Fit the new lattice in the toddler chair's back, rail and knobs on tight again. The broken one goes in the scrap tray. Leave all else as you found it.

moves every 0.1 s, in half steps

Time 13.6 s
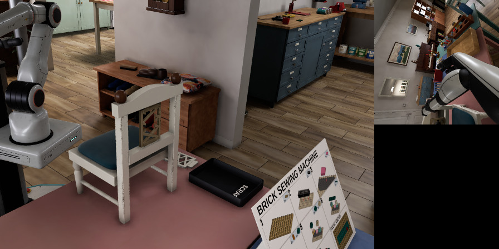C526 R381569473590487458465537414136t521485675i530648677m506649678r482650673l460647646e358565631

hold
Ri499500500m500497500
Ri497500500m500473498r500485502l500497502
Ri494500500m501438479r501441491l502469509
Ri493500499m502424446r502416458l509424494
Rm503445439r503430425l510414454
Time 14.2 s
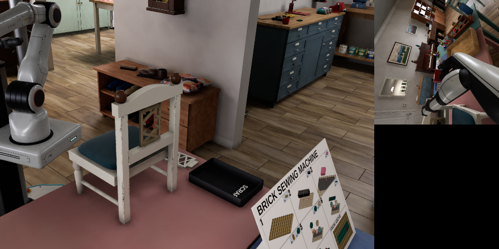C526 R381569473590487458465537414118t521484675i525648677m506600666r483607670l462626654e358565631

Rm502477457r502470440l506446436
Rm501495484r501494471l501487452
Rm500499491r501500495l499502479
Rm500500494r501500497l501500495
Rr500501493l501500495 B505502500
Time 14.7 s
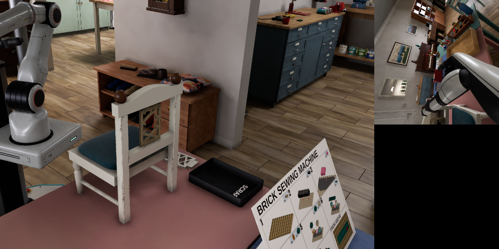C526 R381569473590487458465537414097t521484675i522643678m509562607r486557600l469555588e358565631

B517507500
Rr500500497l501501498 B532513500
Rr500500499 B542518500
R506500500 B545519500
B540517500
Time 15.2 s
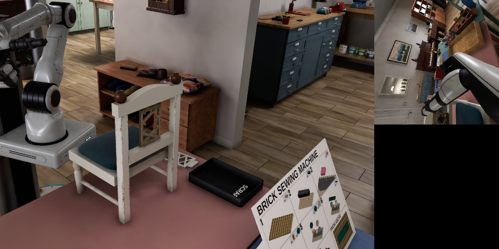C526 R400569475590487458465537414097t521484675i522643678m509562606r486557594l470556585e376565633

B528512500
B513506500
hold
hold
hold
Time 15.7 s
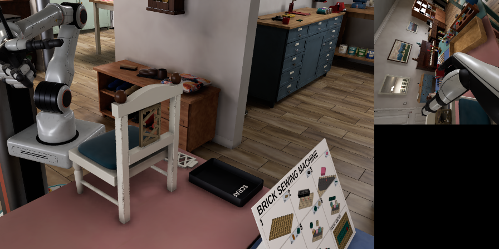C526 R407569476590487458465537414097t521484675i522643678m509562606r486557594l470556585e384565634

hold
R509498498503498506500t500502501i499500500
R516496494504494513500t500507501i500494500
R522496488505492520500t500511501i500490500
R527496486506490524500t500514501i500489500
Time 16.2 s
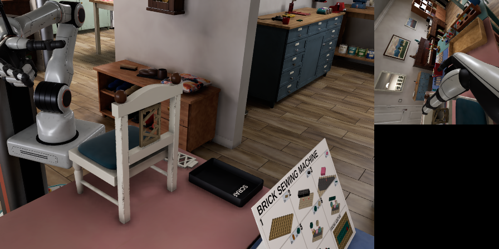C526 R411569474592496461465536413088t521490676i522636678m509562606r486557594l470556585e382563632

R533492486506490527500i500490500
R535492484507488529500i500489500
R527494488505490523500t500503498i500490499
R513496493t500508500i500490500
R503498500500500503500t500511500i500488500
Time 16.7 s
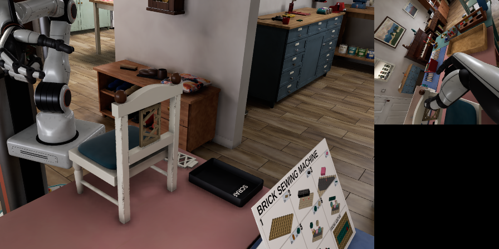C526 R418568472594517470466533412067t522502677i522621678m509562606r486557594l470556585e377559625

R500500500t500511500i500488500
Rt500510500i500488500
Rt500510500i500488500
Rt500510500i500495500
Rt500510500i500495500
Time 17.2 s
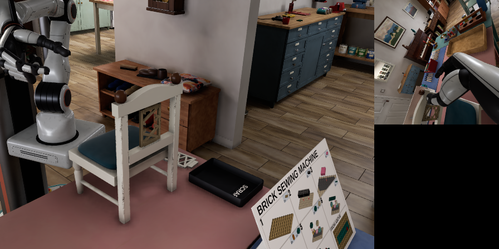C526 R418568472594517469465533412041t522519677i522602678m509562606r486557594l470556585e377559626

Rt500511500
Rt500505500i500499500
Rt501511498i501487497m500500498r500500498l500500498
Rt499502500i499498500m500501500r500499500l500500499
Rt500505499i500496499r500500499
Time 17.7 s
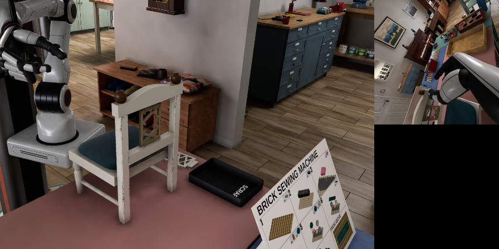C526 R418568472594517469465533412022t522534676i522593677m509562604r486557593l470556584e377559626

R500496500t499498501i499505501m500500501r500500501l500500501
R500484500t500501500e500486500
R500468500e500468500
R500456500t500501500e500458500
R501448499e499458499
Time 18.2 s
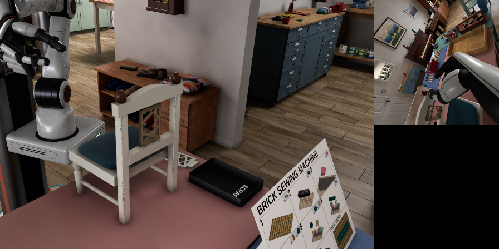C526 R418562472594517469465533412024t522534676i522598678m509562606r486557594l469556585e377554626

R501450499e499458499
R500460500e500460500
R500464500e500460500
R500462500e500460500
R501470499e500460500
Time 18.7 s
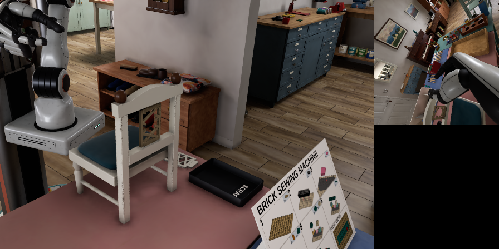C526 R418551472594517469465533412024t522534677i522598678m509562605r486557594l469556585e377542625

Re500474500
R500498500
hold
hold
hold
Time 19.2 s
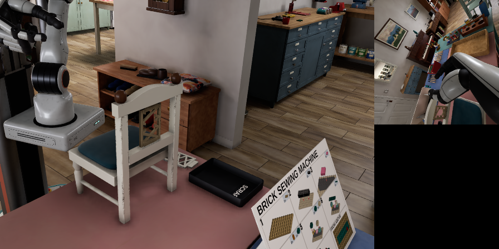C526 R418548472594517469465533412024t522534677i522598678m509562605r486557594l470556585e377539626

R490502480502498511500
R479506459505496523500
R474510439507492537500
R476512430509488549500
R493514430510482556500
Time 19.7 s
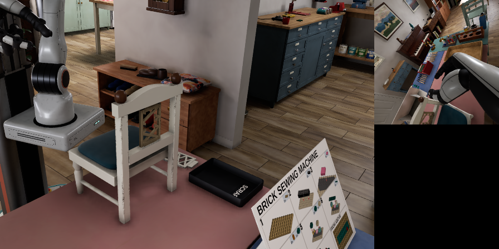C526 R413552461587543477463528411024t521534677i522598678m509562605r486557594l470556585e376532610

R515516440509476557500
R546516455506472557500
R571518470503470557500
R598518489499466555500
R616518502498464554500
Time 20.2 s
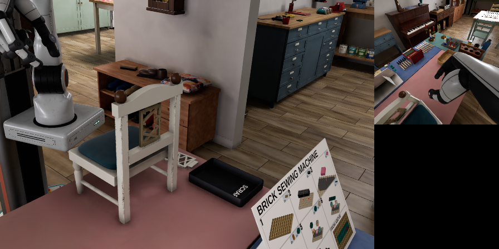C526 R425559451555583501477516404024t521534677i522598678m509562605r486557594l469556585e373528583

R628518510495464554500
R631520513491466552500
R624520516488472546500
R613518516488478541500
R584514512490484528500
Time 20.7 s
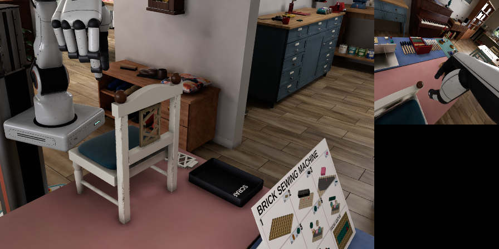C526 R456566455509600503501503400024t521534677i522598678m509562605r486557594l470556585e385530566

R553510508492488518500
R521504505497494508500
hold
R497498500
hold
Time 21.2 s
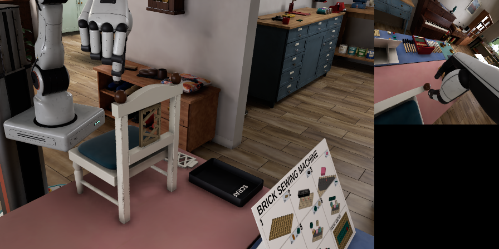C526 R464567456499600500506500400024t521534677i522598678m509562605r486557594l470556585e390532563

hold
hold
hold
hold
R494498503
hold
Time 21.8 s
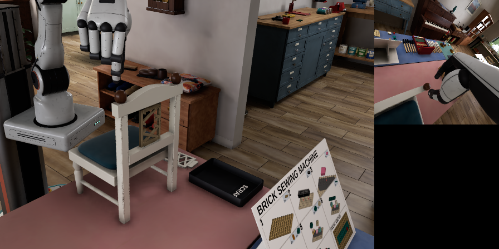C526 R463567456500600500506500400024t521534677i522598678m509562605r486557594l470556585e390531564

hold
hold
R501514501
R503528500
R503536500
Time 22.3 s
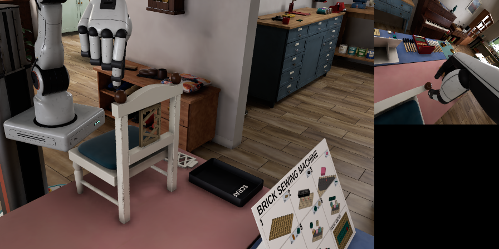C526 R463572456500600500506500400024t521534677i522598678m509562605r486557594l470556585e390531564

R501534501
R500532503
R499528501t500503500i500498500
R499524501t500508500i500493500
R499520501t500504500i500496500
